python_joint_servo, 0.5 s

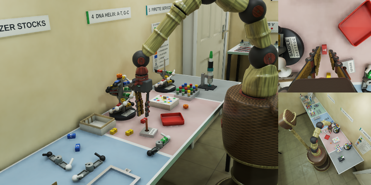R joints -16 19 36 83 0 41 129, 599 161 58, 0 0 -100, -92 39 0, 28. Torso joints 164. Base. Camera 322 1284 603, 24 -91 -35, -97 -23 -5
arm.servo_j([-0.275, 0.334, 0.625, 1.457, 0.000, 0.719, 2.244])
arm.gripper.move(0.028)
torso.move(0.164)
base.move(0.000, 0.000, 0.000)

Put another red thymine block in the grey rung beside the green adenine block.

arm.servo_j([-0.274, 0.370, 0.644, 1.446, 0.000, 0.675, 2.243])
